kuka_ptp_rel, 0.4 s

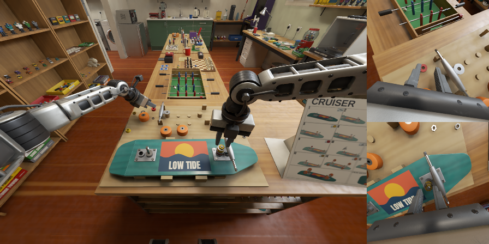R joints 106 40 -113 119 -85 74 88, 372 -138 123, 0 0 -100, -22 -98 0, 25. L joints 70 33 -77 62 -97 44 -18, 666 175 68, 52 -38 -76, -65 -76 -6, 34. Torso joints 457. Base. Head 0 45. Camera 121 0 472, 71 0 -71, 0 -100 0

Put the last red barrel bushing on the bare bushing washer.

L: PTP_REL {A1 -1.15, A2 -3.48, A3 1.49, A4 -7.50, A5 3.23, A6 -1.29, A7 -4.15}
